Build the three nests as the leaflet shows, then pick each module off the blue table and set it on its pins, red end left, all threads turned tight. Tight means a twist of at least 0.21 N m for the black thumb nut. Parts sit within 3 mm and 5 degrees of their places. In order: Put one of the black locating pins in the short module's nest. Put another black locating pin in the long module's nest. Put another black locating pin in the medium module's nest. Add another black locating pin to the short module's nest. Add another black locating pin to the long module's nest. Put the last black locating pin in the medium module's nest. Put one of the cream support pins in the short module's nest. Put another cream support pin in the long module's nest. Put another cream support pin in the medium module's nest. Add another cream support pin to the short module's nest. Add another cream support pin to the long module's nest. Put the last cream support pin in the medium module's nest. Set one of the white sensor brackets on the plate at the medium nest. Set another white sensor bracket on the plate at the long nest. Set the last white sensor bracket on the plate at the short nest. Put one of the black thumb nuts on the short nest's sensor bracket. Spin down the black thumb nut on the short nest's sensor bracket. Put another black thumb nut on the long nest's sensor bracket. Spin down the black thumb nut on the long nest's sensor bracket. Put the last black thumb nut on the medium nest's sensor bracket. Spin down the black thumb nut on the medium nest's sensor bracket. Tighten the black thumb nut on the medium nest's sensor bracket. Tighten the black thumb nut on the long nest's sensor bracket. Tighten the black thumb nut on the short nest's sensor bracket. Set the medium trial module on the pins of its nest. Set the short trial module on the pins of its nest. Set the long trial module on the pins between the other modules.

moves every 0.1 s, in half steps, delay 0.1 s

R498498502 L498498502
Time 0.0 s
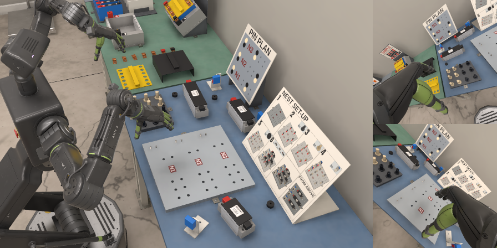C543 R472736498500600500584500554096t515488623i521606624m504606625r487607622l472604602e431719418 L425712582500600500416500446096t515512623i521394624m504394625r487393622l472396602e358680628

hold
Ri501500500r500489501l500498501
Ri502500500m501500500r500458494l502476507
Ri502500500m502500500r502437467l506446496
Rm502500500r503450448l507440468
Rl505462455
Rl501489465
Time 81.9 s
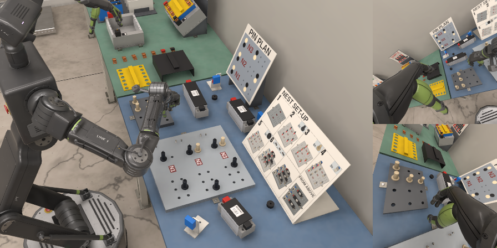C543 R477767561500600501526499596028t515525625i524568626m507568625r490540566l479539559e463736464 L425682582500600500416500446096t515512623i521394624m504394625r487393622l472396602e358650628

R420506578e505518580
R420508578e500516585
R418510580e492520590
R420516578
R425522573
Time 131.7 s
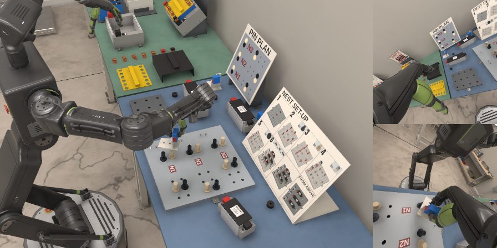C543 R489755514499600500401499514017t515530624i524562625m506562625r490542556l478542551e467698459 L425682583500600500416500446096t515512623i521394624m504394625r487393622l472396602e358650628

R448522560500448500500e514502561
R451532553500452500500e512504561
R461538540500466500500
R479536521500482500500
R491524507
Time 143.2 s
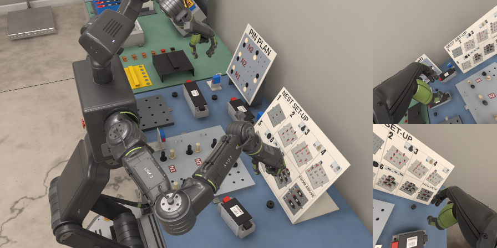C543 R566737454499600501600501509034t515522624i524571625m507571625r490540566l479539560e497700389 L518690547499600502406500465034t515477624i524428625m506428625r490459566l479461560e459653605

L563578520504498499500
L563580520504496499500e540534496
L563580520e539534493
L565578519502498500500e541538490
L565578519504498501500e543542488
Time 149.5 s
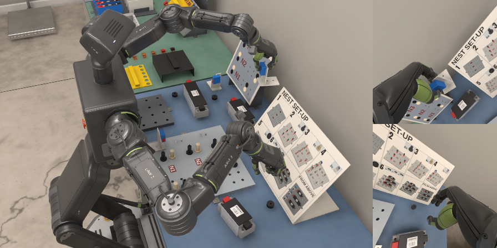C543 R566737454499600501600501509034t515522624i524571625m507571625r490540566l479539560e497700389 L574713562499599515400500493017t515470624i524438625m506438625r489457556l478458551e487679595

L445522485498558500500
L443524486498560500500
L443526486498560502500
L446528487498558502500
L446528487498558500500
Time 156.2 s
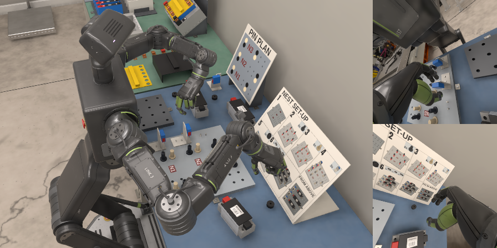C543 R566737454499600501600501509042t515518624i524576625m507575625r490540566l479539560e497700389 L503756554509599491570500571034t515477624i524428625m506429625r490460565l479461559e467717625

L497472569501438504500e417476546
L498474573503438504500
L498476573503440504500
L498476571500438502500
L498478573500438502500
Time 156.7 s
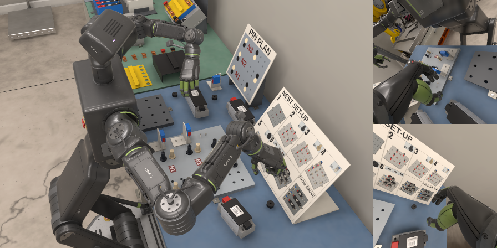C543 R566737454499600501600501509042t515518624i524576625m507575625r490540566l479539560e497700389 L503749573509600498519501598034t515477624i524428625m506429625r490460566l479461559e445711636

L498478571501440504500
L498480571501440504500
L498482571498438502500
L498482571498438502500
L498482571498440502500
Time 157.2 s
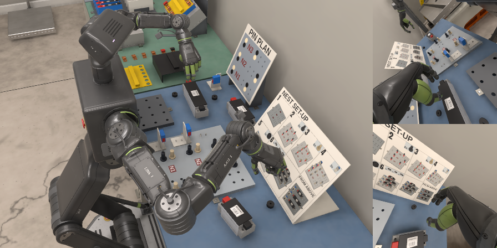C543 R566737454499600501600501509042t515518624i524576625m507575625r490540566l479539560e497700389 L503743593506600502460501592034t515477624i524428625m506429625r490460566l479461559e424708640

L500482571498440502500
L498482571499438504500
L498482573498438502500
L498484573498438502500
L497484569498440502500
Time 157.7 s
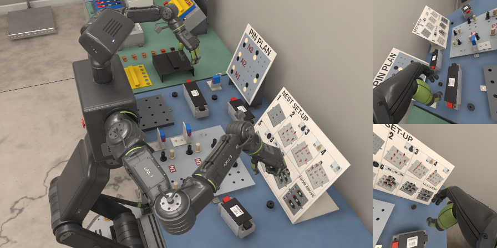C543 R566737454499600501600501509042t515518624i524576625m507575625r490540566l479539560e497700389 L503739613502600502416501554034t515477624i524428625m506429625r490460566l479461559e411707640

L497484565498442500500
L498486561498448500500
L498490547498460500500
L498494531500472500500
L498496512
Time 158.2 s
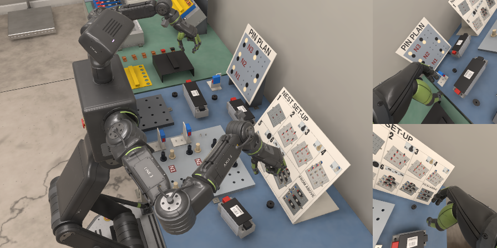C543 R566737454499600501600501509042t515518624i524576625m507575625r490540566l479539560e497700389 L502736630501600499400501507034t515477624i524428625m506429625r490460566l479461559e406706639

hold
L498498498500500502500
hold
hold
hold
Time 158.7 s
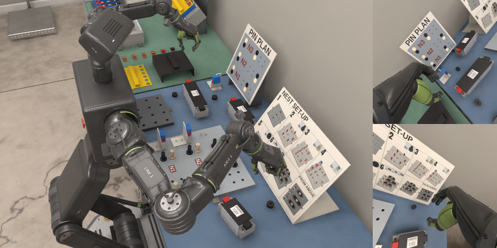C543 R566737454499600501600501509042t515518624i524576625m507575625r490540566l479539560e497700389 L502736632500600500400500501034t515477624i524428625m506429625r490460566l479461559e406706639

hold
R498498498
R499498496 L497498496
hold
R498498498
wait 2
B500501503
B499504513
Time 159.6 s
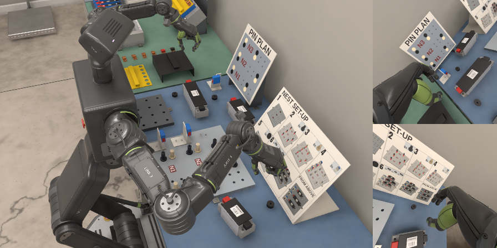C543 R566737454499600501600501509042t515518624i524576625m507575625r490540566l479539560e497700389 L502736632500600500400500501034t515477624i524428625m506429625r490460566l479461559e406706639

B497509527
L494500503500500498500 B496514541
L493500505 B495518552
B494522562
B492524569
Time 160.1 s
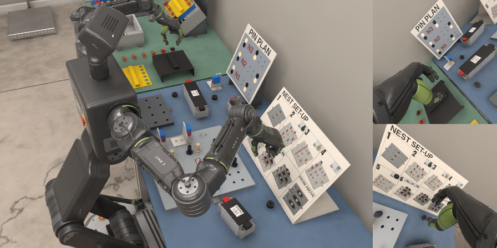C543 R568737479499600501597501523042t515518624i524576625m507575625r490540566l479539560e507700402 L480736646500600500401500487034t515477624i524428625m506429625r490460566l479461559e386706640

B492524572
B492524573
B492524571
B493522565
B494520557
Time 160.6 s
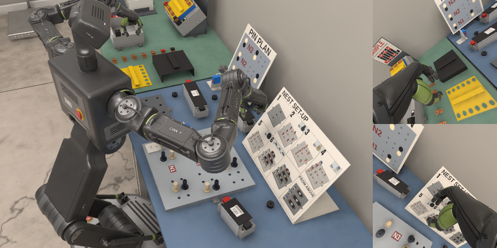C543 R560737528499600500588501548042t515518624i524576625m507575625r490540566l479539560e523700437 L430736665501600500408500461034t515477624i524428625m506429625r490460566l479461559e343706633

B495517548
B497512536
B498507522
hold
hold
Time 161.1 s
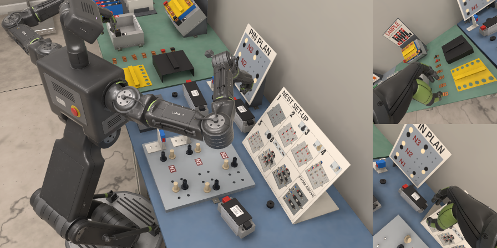C543 R551737552499600500580501560042t515518624i524576625m507575625r490540566l479539560e527700460 L403736669501600500415500448034t515477624i524428625m506429625r490460566l479461559e318706624

hold
hold
hold
R496498503
R494504513500492500500
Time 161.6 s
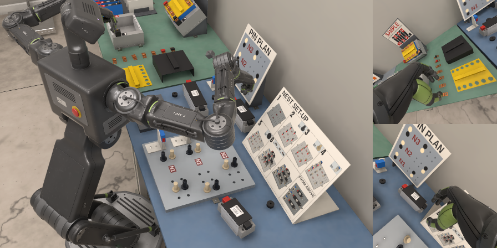C543 R552737551499600500580501560042t515518624i524576625m507575625r490540566l479539560e527700460 L404736669500600500414500448034t515477624i524428625m506429625r490460566l479461559e318706624

R492510529500484500500
R489518554500476500500
R486526575500466500500
R482530587502460498500
R482532591502456498500
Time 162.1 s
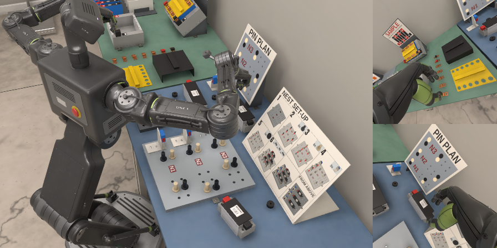C543 R549742565498600499564502576042t515518624i524576625m507575625r490540566l479539560e531697468 L404736669500600500414500448034t515477624i524428625m506429625r490460566l479461559e318706624

R481532596502454500500
R481532596502456500500e516488585
R481532596502456498500
R481532596502456498500
R479532598502454500500
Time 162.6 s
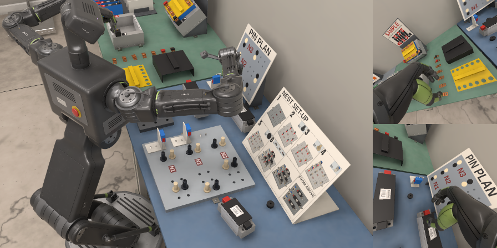C543 R544752592499600499527501596042t515518624i524576625m507575625r490540566l479539560e536694490 L404736669500600500414500448034t515477624i524428625m506429625r490460566l479461559e318706624

R481532596502454500500
R483532595504454497500
R483532595504456497500
R482530589502458500500
R483528581500462500500
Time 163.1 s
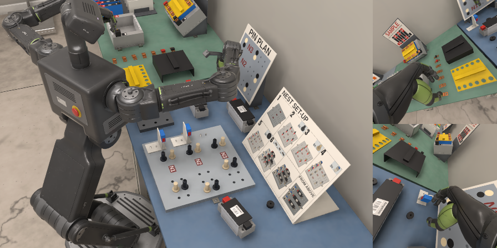C543 R539762619499600500485500599042t515518624i524576625m507575625r490540566l479539560e534703518 L404736669500600500414500448034t515477624i524428625m506429625r490460566l479461559e318706624

R486520560502472498500
R489512536502482498500
R496504515502490500500
hold
L501496496
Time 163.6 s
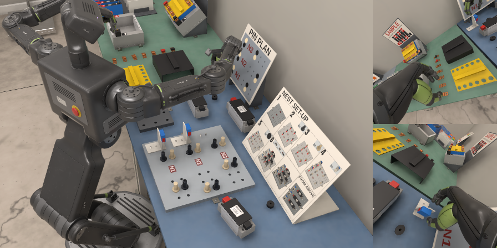C543 R536767631499600500466500594042t515518624i524576625m507575625r490540566l479539560e527710537 L404736669500600500414500448034t515477624i524428625m506429625r490460566l479461559e318706624

hold
hold
hold
R494508499500498500500
R490522499e495506507
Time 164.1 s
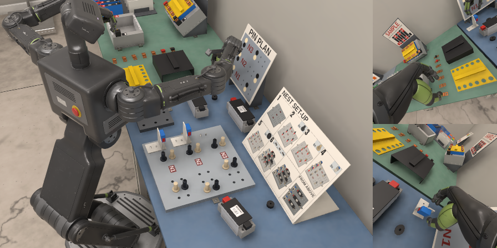C543 R536767631499600500466499594042t515518624i524576625m507575625r490540566l479539560e527711537 L404736669501600500414500448034t515477624i524428625m506429625r490460566l479461559e318706624

R492540499500498500500
R496546499
R498542498
R500530498
R499514496502498498500
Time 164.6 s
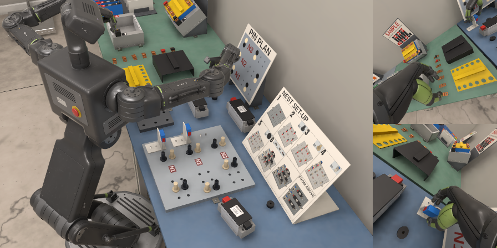C543 R534778632499600500465500594042t515518624i524576625m507575625r490540566l479539560e525715539 L404736669500600500414500448034t515477624i524428625m506429625r490460566l479461559e318706624

hold
R499498496500500500500
hold
hold
Rt500505500i500495500m500495500
R501498496
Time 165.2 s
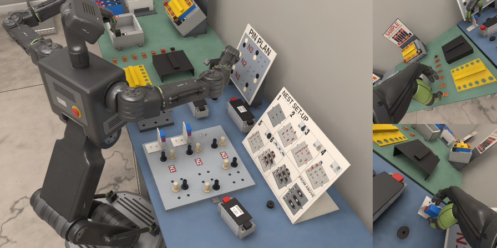C543 R534779632499600500464500593042t515518624i524576625m507575625r490540566l479539560e525717539 L404736669500600500414500448034t515477624i524428625m506429625r490460566l479461559e318706624

Rt500505500i500495500m500495500
Rt500504500i500495500m500495500
Rt500503500i500495500m500495500
Rt500503500i500495500m500495500
Rt500504500i500494500m500495500
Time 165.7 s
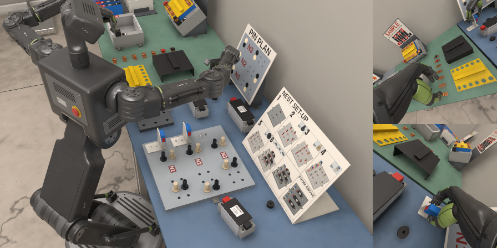C543 R534779632499600500464500593028t515525624i524568626m507567625r490540566l479539560e525717539 L404736669500600500414500448034t515477624i524428625m506429625r490460566l479461559e318706624

Rt500504500i500494500m500495500
Rt500504500i500494500m500495500
Rt500501500i500499500m500499500
Rt501508498i499497498m500497498r500500499l500500499
Rt501514496i498494497m499495497r500500497l500500497
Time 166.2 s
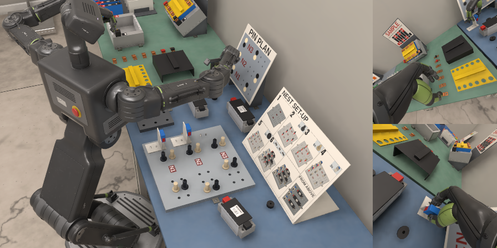C543 R534779632499600500464500593020t515527625i524562626m507562626r490540566l479539560e525717539 L404736669500600500414500448034t515477624i524428625m506429625r490460566l479461559e318706624

R500496498t502518494i498492497m499493496
R499480496t501516495m499493497r500500497l501500497
R499458492500498500500i499491497m500492497r500500497l501501498
R499434478500490500500l501501498
R496420460500482500500r500500497l500500498e520460471
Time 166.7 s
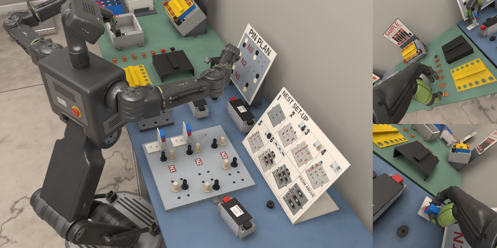C543 R534775631499600500463500593017t515530624i523562625m506562625r490540562l479539556e526715538 L404736669500600500414500448034t515477624i524428625m506429625r490460566l479461559e318706624

R495422436500468502500e524464454
R492434414500456502500r500501497l500500498e529472444
R492452400500450502500
R491466394500446502500
R491476390498442502500i499491498r500501498l500501499
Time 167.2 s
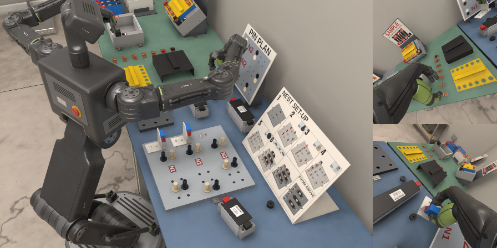C543 R533757613500600501436499577017t515530624i524562625m507562625r490541558l479540553e533706524 L404736669500600500414500448034t515477624i524428625m506429625r490460566l479461559e318706624

R489488389498442502500
R489496389498440502500e513500446
R490500386498440500500r499501499l500501499e509498448
R491506388498442500500e507500449
R489512389498442502500
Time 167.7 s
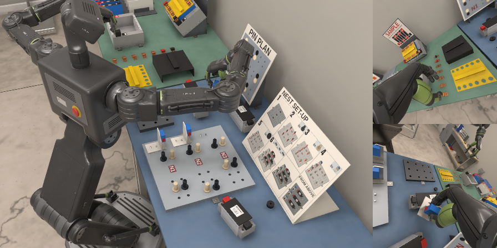C543 R531754583500600501405500532017t515530624i524561626m507562625r490542556l478541551e537706507 L404736669501600500414500448034t515477624i524428625m506429625r490460566l479461559e318706624

R489520389498442502500
R491526390498442502500
R493534402498448502500
R493540418498456500500
R493542447498472500500
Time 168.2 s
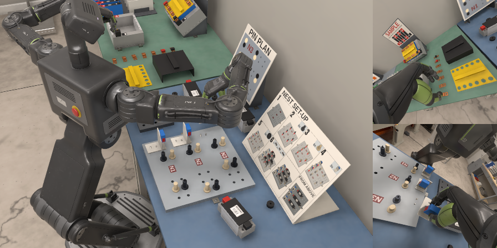C543 R529760554499600501402499480017t515530624i524561626m507562625r490542556l478542551e537709491 L404736669500600500414500448034t515477624i524428625m506429625r490460566l479461559e318706624

R496536474498488500500
R499520490498496500500
hold
hold
hold
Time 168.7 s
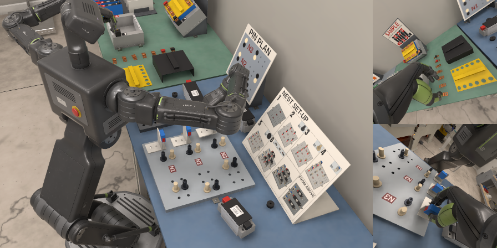C543 R528768547499600500406499467017t515530624i524561626m507562625r490542556l478542551e536712487 L404736669500600500414500448034t515477624i524428625m506429625r490460566l479461559e318706624

R498504500499502504500
R498508502497504506500
R498508502497502505500
R500504500
R500504498
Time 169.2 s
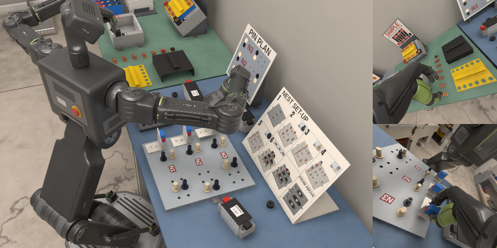C543 R528769548496600498405495468017t515530624i524561626m507562625r490542556l478542551e536713489 L404736669500600500414500448034t515477624i524428625m506429625r490460566l479461559e318706624

R498506498e500496502
R498508498
R500508498
R500510498
R500510498
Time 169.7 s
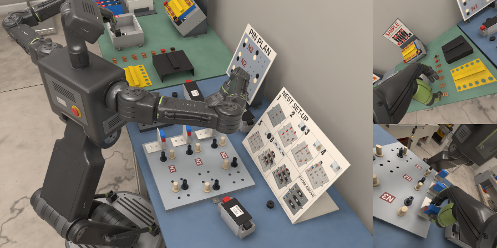C543 R528772548496600498405495468017t515530624i524561626m507562625r490542556l478542551e537713489 L404736669500600500414500448034t515477624i524428625m506429625r490460566l479461559e318706624

R500510498
R500508498
Rt503516496i498491497r500501500
hold
hold
Rt502512497i499493498m499494498
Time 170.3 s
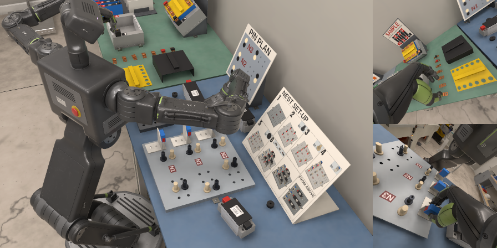C543 R528774548496600498405495468017t515530624i524561626m507562625r490543556l478542551e536713490 L404736669500600500414500448034t515477624i524428625m506429625r490460566l479461559e318706624

Rt501504499i500498499m500498499
Rt500499500i500501500m500501500
Rt500497500i500503500m500503500
Rt500495500i500505500m500505500
Rt500492500i500510500m500508500r500498503l500498504
Rt500495500i500507500r500499503l500499503
Rt500498500r500498506l501498505
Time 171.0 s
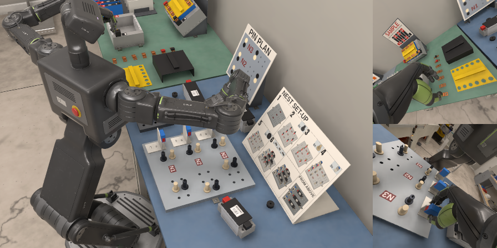C543 R528774548496600498405495468029t515524624i524568626m507568625r490542557l478541552e536714490 L404736669500600500414500448034t515477624i524428625m506429625r490460566l479461559e318706624

R498494498m500501500r500499504l501500503
R498478498l500500503
R498462500500504500500r500500502l500500502
R495450507500518500500r500500502
R488444516502534500500r500500502l501500501
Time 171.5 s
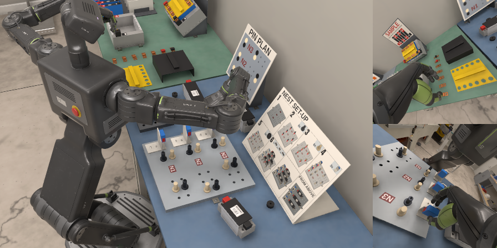C543 R527770548496600498405496469035t515522624i524572626m507572625r490541563l478540557e537712489 L404736669500600500414500448034t515477624i524428625m506429625r490460566l479461559e318706624

R485446522502546500500r500500502l501500501
R483452525500552500500r500500502
R483456525500552500500l500499501e499480476
R485462520500546500500
R488470516502536500500
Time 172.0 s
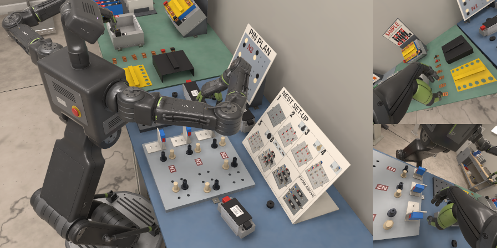C543 R524757554496600500401496510035t515522624i524572626m507572625r490540566l479539559e536708483 L404736669500600500414500448034t515477624i524428625m506429625r490460566l479461559e318706624

R491480511502524500500
R495490505500512500500
hold
hold
hold
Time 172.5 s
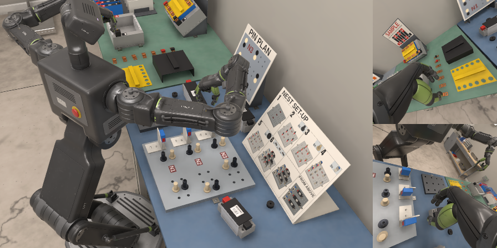C543 R522752557497600500405497530035t515522624i524572626m507572625r490540566l478539559e535707480 L404736669500600500414500448034t515477624i524428625m506429625r490460566l479461559e318706624

Rt500499500i500501500m500499500
Rt500492502i498510502m499492496
Rt500480502i496522502m498476477
Rt500473500i495525500m499475462
Rt500475497i494522496m500485462
Ri495512496m501495477
Rm501498490
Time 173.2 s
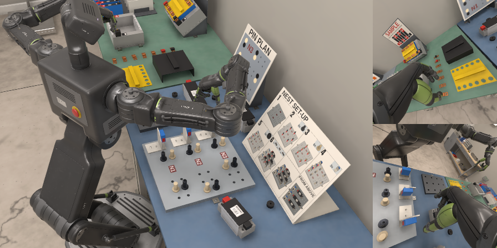C543 R522752557497600500404497529062t515494625i518598626m505545588r490540566l478539559e535707480 L404736669500600500414500448034t515477624i524428625m506429625r490460566l479461559e318706624

Rm501499494
Rm500500495
hold
R502500500502500498500
R505504505501502496500
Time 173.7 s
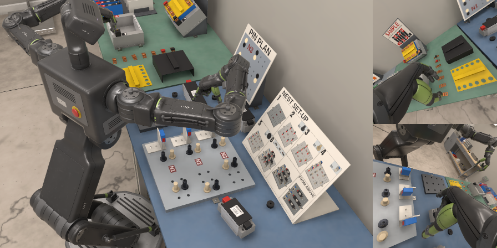C543 R522752557497600500404497529070t515488623i515603625m506543574r490540566l478539559e535707480 L404736669500600500414500448034t515477624i524428625m506429625r490460566l479461559e318706624

R508508511503504492500
R510512517504504487500
R515516520506504483500
R520518528507504479500
R523518533511504476500
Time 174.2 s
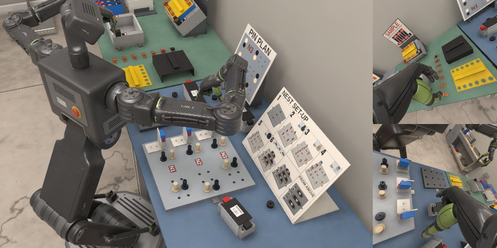C543 R525755561506600504405505532070t515488623i515603625m506543574r490540566l478539559e536707482 L404736669500600500414500448034t515477624i524428625m506429625r490460566l479461559e318706624

R525516537513504474500e502494514
R530516542514504470500e502490516
R533512552517502465500e505496520
R534508556521500463500e503498520
R533500562527498462500e503498520
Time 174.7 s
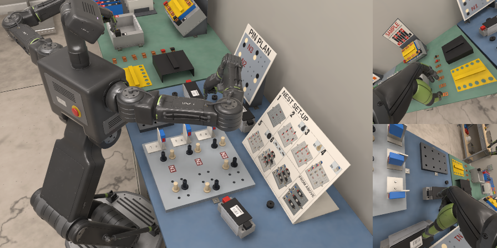C543 R534760574532594514411525537070t515488623i515603625m506543574r490540566l478539559e536706486 L404736669500600500414500448034t515477624i524428625m506429625r490460566l479461559e318706624

R532492568529494460500e503498520
R527484575532490457500e502492528
R519472580536486457500e502492528
R508462584539482458500e502498526
R494452588543476458500e500494530
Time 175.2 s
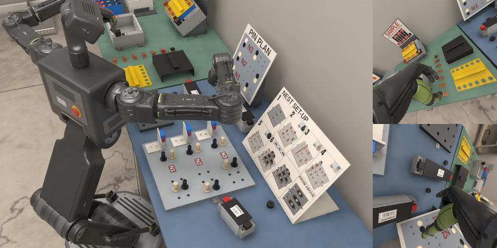C543 R543757595562567541422546542070t515488623i515603625m506543574r490540566l478539559e537705493 L404736669500600500414500448034t515477624i524428625m506429625r490460566l479461559e318706624

R478444588545470457500e500494530
R463434586545464457500e500496528
R446428580547458459500e498490531
R427428573545452459500e498494531
R410428561543446462500e498494529
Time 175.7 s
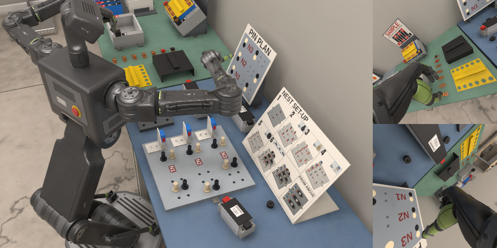C543 R536740620561518577429557542070t515488623i515603625m506543574r490540566l478539559e537703501 L404736669500600500414500448034t515477624i524428625m506429625r490460566l479461559e318706624

R397436545539442464500e496492531
R383450528535438463500e496490529
R374466509529434464500
R366484492523428462500e494490531
R367506474517426459500e494490529
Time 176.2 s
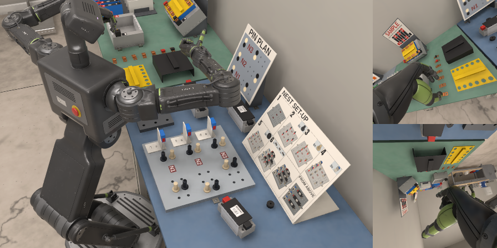C543 R504723632508473596432569525070t515488623i515603625m506543574r490540566l478539559e536700509 L404736669500600500414500448034t515477624i524428625m506429625r490460566l479461559e318706624

R375530455508426456500e492488531
R389546441502428457500e492484529
R403558429496428454500e492488529
R427566423493430450500e490490532
R451564424493434447500e490484530
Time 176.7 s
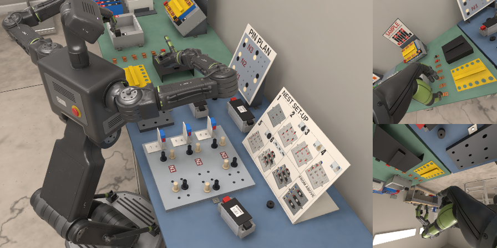C543 R468732619435479573459591490070t515488623i515603625m506543574r490540566l478539559e534697516 L404736669501600500414500448034t515477624i524428625m506429625r490460566l479461559e318706624

R471562425492438443500e488480530
R493558434492444443500e488478528
R514554443494450440500e484478532
R534544453493454438500e486478528
R549536463493460436500e485480526
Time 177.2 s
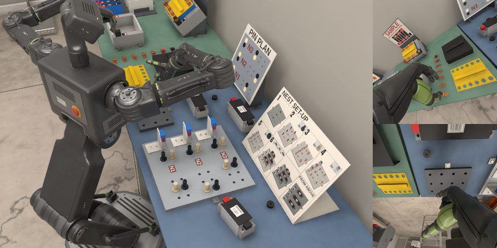C543 R462752598407527526521595478070t515488623i515603625m506543574r490540566l478539559e531692524 L404736669501600500414500448034t515477624i524428625m506429625r490460566l479461559e318706624

R559528476495466436500e484482528
R565516485496472440500e485480524
R570504492498478442500e485480522
R568496499498482444500e485484522
R567486505501486445500e485484520
